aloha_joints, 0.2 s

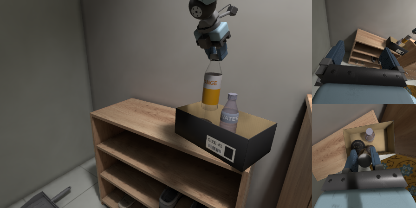R joints 26 127 -60 117 65 -47 -82, 301 -789 364, 17 -57 -81, -96 -28 -1, 33. L joints 49 45 -67 119 21 -14 -128, 560 65 345, 54 -84 -7, -82 -54 19, 94. Torso joints 313. Camera -219 -356 408, 88 -35 -34, -37 -93 1
[0.861, 0.784, -1.169, 2.071, 0.364, -0.238, -2.239, 1.00, 0.453, 2.223, -1.048, 2.042, 1.130, -0.815, -1.428, 0.35, 0.313]

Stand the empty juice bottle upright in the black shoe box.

[0.863, 0.784, -1.169, 2.073, 0.365, -0.241, -2.238, 1.00, 0.494, 2.284, -1.167, 2.027, 1.143, -0.743, -1.452, 0.33, 0.312]
